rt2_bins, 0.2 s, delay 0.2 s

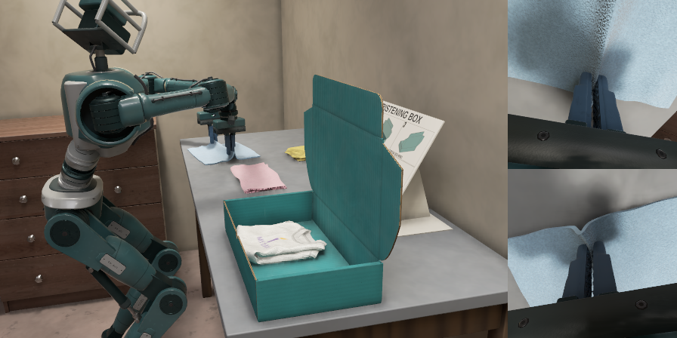R 436 132 32, -1 -1 -100, -98 -17 1, 4. L 402 331 32, 1 0 -100, -98 -18 -1, 5. Base. Camera 152 -1611 497, 20 94 -29, 97 -22 -4

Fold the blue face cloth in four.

0 128 128 143 128 128 128 252 128 128 143 128 128 128 245 128 128 128
